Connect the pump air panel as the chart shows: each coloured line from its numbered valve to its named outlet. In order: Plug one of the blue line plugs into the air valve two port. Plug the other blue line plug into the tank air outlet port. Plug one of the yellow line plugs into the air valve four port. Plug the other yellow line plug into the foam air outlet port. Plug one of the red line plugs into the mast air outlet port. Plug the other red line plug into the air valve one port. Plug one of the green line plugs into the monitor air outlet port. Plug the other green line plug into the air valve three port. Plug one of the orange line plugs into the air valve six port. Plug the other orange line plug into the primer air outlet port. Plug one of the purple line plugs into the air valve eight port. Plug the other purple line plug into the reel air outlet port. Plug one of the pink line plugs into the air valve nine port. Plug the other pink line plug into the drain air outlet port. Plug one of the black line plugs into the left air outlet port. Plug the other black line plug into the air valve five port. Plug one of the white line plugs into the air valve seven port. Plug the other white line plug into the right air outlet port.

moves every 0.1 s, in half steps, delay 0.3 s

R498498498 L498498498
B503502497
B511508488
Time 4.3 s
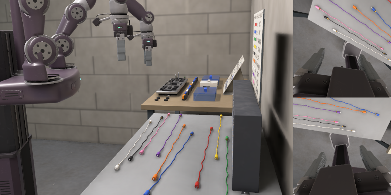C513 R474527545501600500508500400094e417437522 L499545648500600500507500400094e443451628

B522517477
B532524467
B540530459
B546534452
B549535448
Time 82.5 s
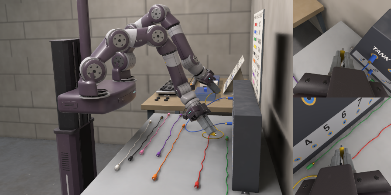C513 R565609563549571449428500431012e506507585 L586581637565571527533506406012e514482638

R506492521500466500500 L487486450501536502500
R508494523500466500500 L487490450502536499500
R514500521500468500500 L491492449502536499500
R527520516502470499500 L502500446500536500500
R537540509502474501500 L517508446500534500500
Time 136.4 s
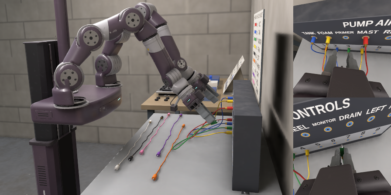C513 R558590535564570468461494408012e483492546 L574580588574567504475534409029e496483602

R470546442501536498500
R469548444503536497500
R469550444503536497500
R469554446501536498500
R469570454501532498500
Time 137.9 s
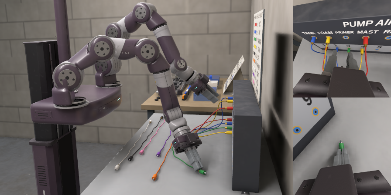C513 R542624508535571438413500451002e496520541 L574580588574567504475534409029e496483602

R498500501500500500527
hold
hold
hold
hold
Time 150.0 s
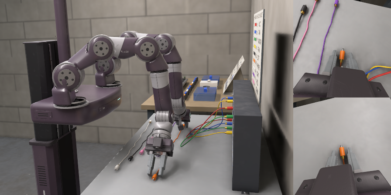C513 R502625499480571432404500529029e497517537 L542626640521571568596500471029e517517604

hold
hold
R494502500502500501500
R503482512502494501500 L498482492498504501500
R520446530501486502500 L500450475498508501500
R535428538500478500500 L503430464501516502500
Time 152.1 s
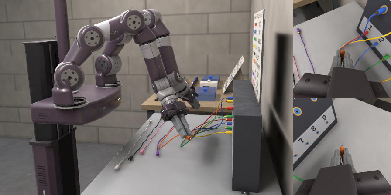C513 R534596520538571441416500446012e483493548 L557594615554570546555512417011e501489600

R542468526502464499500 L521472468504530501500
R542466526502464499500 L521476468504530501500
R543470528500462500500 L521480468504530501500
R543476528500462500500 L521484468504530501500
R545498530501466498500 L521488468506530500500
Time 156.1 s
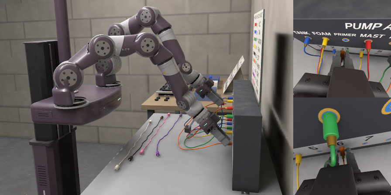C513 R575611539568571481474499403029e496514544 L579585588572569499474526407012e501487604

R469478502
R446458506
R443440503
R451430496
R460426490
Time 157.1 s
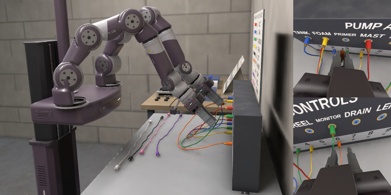C513 R560589538569570482474500403029e483493543 L579585588572569499474526407012e501487604

hold
hold
hold
hold
hold
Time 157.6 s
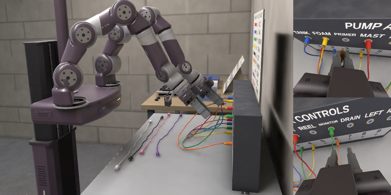C513 R555582537568571481474500403029e476485541 L579585588572569499474526407011e501487604

hold
hold
hold
hold
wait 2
L510500491
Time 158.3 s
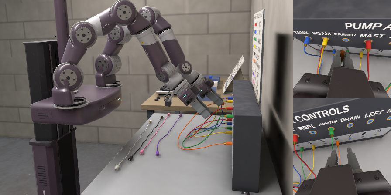C513 R555582537568571481474500403029e476485541 L579585588572569499474526407011e501487604

L522500482
L526500483
L524498490
L519496495
L515496496
L513498495
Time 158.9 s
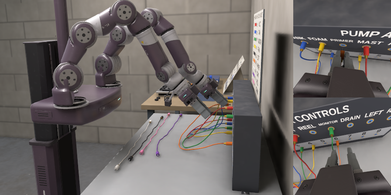C513 R555582537568571481474500403029e476485541 L584585585572569499474526407012e503489602

L515498494
L517498494499502498500
L519498493
hold
L509496496
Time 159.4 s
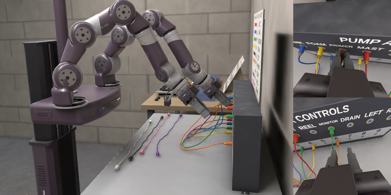C513 R555582537568571481474500403029e476485541 L587585585572569499474526407012e505490601

L501496498
L494496500
L492496500
hold
hold
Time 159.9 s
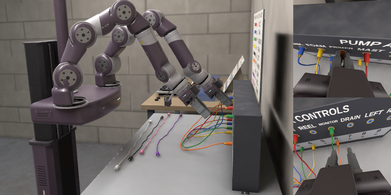C513 R555582537568571481474500403029e476485541 L588585585572569499474526407012e506491602

L493496498500500500517
hold
L494498500
hold
R490502503500508500500 L481486513500496500500
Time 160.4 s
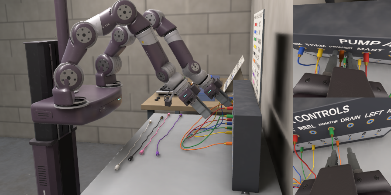C513 R555582537568571481474500403029e476485541 L587585584573569499474526407029e505490602

R475504507500520500500 L448464532498492501500
R462508512499528498500 L431458553496484499500
R458514513499532498500 L439472574496472499500
R459518511498532501500 L454492584496464501500
R463520510498532501500 L466510585494462502500
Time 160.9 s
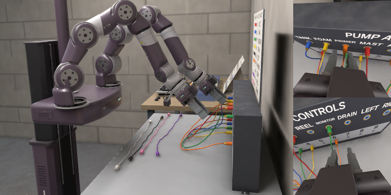C513 R552583538566571475465500406029e476485543 L580580589573569501478525406029e501486603

R463522510500532500500 L472520584494462502500
R459522511500532500500 L472524582496462501500
R457520511500532500500 L468526583496462499500
R457520511500530500500 L468528585495462497500
R459520511498530501500 L468528585496462499500
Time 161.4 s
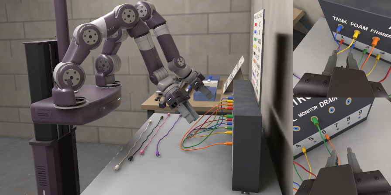C513 R542589541556570456438500421029e477488553 L570581611569570520509519402029e496481609

R459520511498532501500 L468530583496460499500
R459522511500532500500 L468532583495460497500
R459522511500530500500 L470530582495462497500
R459520511500530500500 L468530583497462497500
R460520513500532500500 L465530581497462497500
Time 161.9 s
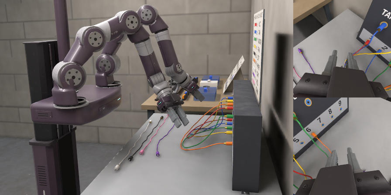C513 R531595545541570442418500443029e478493562 L563589634560570539542514410029e500484615

R459520511500532500500 L465532581497462495500
R459520511500530500500 L467530581497462495500
R459522511500532500500 L465530579497462497500
R460522513500532500500 L465528581497462495500
R458522513500530500500 L467530581498462494500
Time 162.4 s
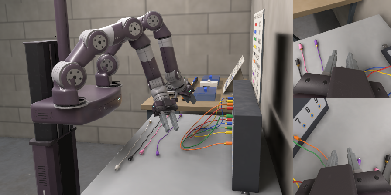C513 R520601548522570432405500469029e480499569 L555598656546571554571508430029e505491623

R457522511500530500500 L467532579498462494500
R459528511500532500500 L467536579498464494500
R460534513502532499500 L465542579498462494500
R467528509502524499500 L473536561499470496500
R485514504 L485518529
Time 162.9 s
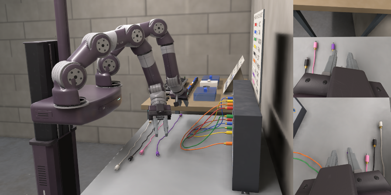C513 R510607552502570429400500498029e481506574 L547607678528571565591502458029e510499635

hold
R497498497
hold
hold
R503526489501486502500 L503522505502504499500
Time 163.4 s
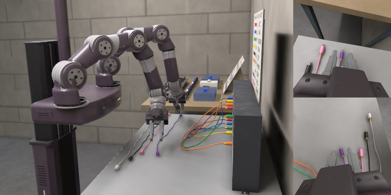C513 R505612554492570429401500511029e483511576 L543614689519571568596500473029e512506643

R507550480501472502500 L509544510502510499500
R503552481500478500500 L507546513
R499542488 L503538510
R498530492 L499528502
R497520497 L498518499
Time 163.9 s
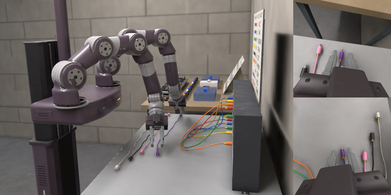C513 R506619551500570429400499500029e483515576 L545620690521570568595501469029e514511645

R498510499 L498510499
R498504499
hold
hold
R498504499502500501471 L499502498498500501471
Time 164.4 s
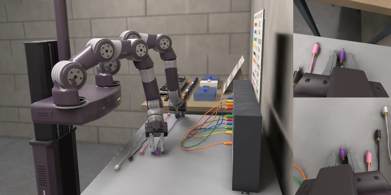C513 R506625550502570429400500498029e485521577 L545626691522570568595500469029e515518646

hold
hold
hold
R500486500501494502500 L498484486500504500500
R511456503501486504500 L499452457500510500500
R522444496501480504500 L502430429501518502500
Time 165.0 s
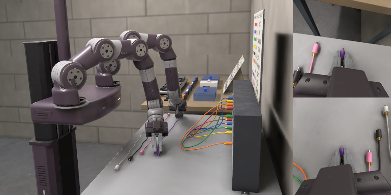C513 R506625550502571429400501498013e485520577 L545626691522570567595500469012e515518646

R528458480499476504500 L506434414501528504500
R535474468499472504500 L515448409501532504500
R538484465499470502500 L520460410501534504500
R538488463499468502500 L522462410501536504500
R536488464497470503500 L522464410503536503500
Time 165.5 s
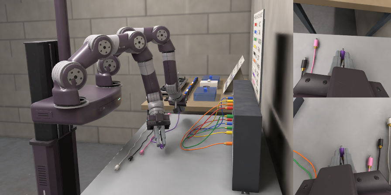C513 R511616549510571430401497484013e483512574 L546614678530571564590501456012e512506637

R534488464499470502500 L519462408503536503500
R534488462499470502500 L521462408501538502500
R535488462499470502500 L521462408501538502500
R536490464497470503500 L521462408503536503500
R536490464497470503500 L521464408503536503500
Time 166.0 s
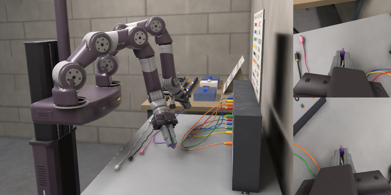C513 R521613540526571434410494457013e485508566 L551604653547571553571506430012e507496623

R534490464499470502500 L519464408502538501500
R534488464499470502500 L519462408502538501500
R534488464499468502500 L519462406502536501500
R534488464496470501500 L519462406502536501500
R534490464496470501500 L519462406502538501500
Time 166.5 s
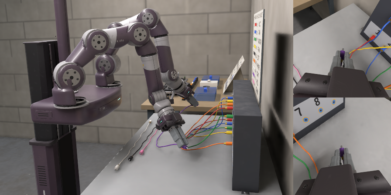C513 R532610530541571442426490434013e487504556 L557595629561571537543509410012e500488612

R536490464498470501500 L519462406504538501500
R534490464498470501500 L519462406504538501500
R536492464496470501500 L521464406504538501500
R540496465496470501500 L521466408502536499500
R547510465498472501500 L530474408502536499500
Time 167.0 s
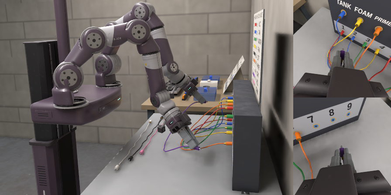C513 R542608520555570454448486416013e488502543 L562585604568571517511513402012e494482605

R553530465498476501500 L544486408502534499500
R543534474498484501500 L541494427502526499500
R520518489 L520496466
L502494493
L496494501499502498500
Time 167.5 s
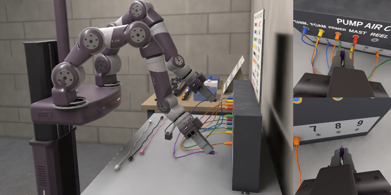C513 R554610510564570467471482406013e491506530 L570579579570571497479517404012e494481600

hold
hold
hold
hold
hold
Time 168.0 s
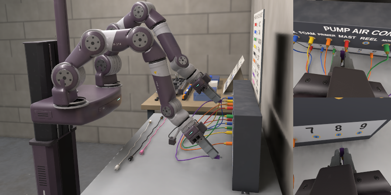C513 R557612509565570469474482405013e492509528 L572578574571571493473517405012e495482599

R518492499
R537488499
R536490497
R528494495
R521496494
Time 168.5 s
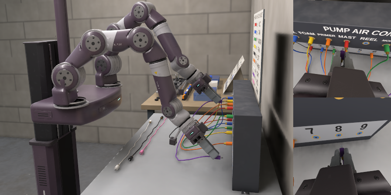C513 R558612508565570469474482405013e493509528 L573578574570571493473517405012e495482599

R517496495
R515498496
R517498495
R519498495
R519498495
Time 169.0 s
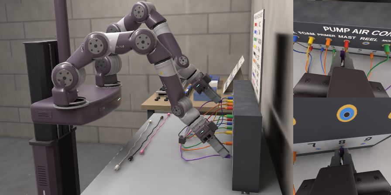C513 R566611507564570469474482405013e495510528 L573578574570571493473517405012e495482599

R514498496
R512496497
R504496499
R496496501
R494496502
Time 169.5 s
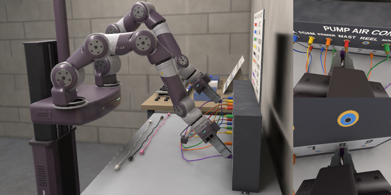C513 R567611507564571469474482405013e495511527 L572578574571571493473517405012e495482599

hold
hold
hold
hold
R496496501500500500517
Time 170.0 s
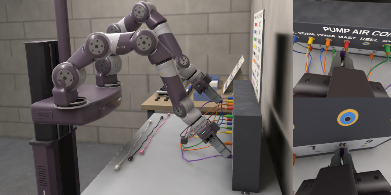C513 R567611507565570469474482405013e495511528 L573578574570571493473517405012e495482599

hold
hold
hold
R494494502 L495500495
R477472506 L477502467
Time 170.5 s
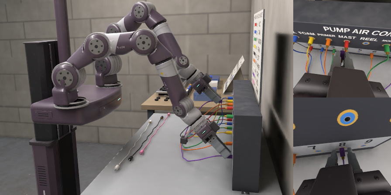C513 R567611507565570469474482405030e495511528 L573578574570571493473517405012e495482599

R457448511 L462506435
R444440515 L479520421
R442450515 L505532424498500499500
R465472509 L513524455
L509508485
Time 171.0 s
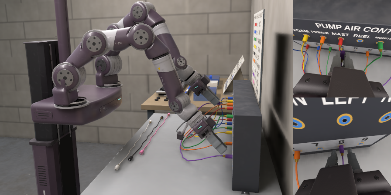C513 R563605508565570469474482405030e491504528 L569579567570571493474518405012e493482594

L502498499
hold
hold
hold
R496498501
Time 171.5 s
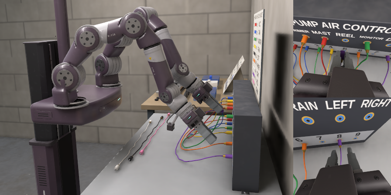C513 R555599510565570469474482405030e486497530 L570584556571570493474517405012e496488587

R496496501 L499498502
R496496501
hold
L496498501
hold
